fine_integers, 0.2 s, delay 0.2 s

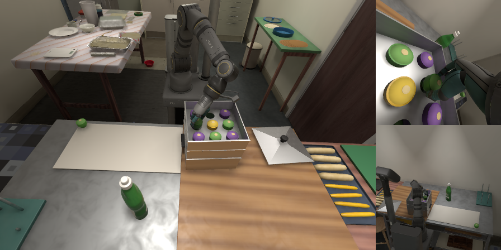R 485 85 1073, -12 -13 -98, 72 -69 0, 27, tips 13 12 105, 13 66 105, 5 37 55. Base. Camera 959 38 1554, -69 2 -73, -2 100 4
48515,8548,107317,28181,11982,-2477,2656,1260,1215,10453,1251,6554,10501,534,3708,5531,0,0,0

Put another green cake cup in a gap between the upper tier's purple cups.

48525,8561,105789,28183,11982,-2475,1173,1279,1951,10374,1364,5955,10414,532,3710,5521,3,11,0
